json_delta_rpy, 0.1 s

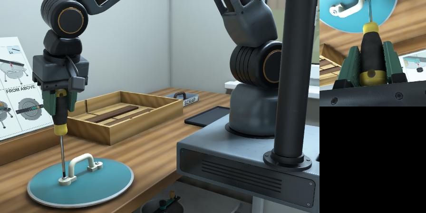R 356 374 200, 28 -6 -96, 23 97 1, 32. Base. Camera -207 797 368, 56 -79 -25, -81 -58 -1

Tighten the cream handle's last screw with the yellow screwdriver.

{"arm": {"position": {"x": 0.2, "y": -0.4, "z": 0.0}, "rotation": {"roll": 0.1, "pitch": 0.1, "yaw": -11.6}, "grip": 0.23}}
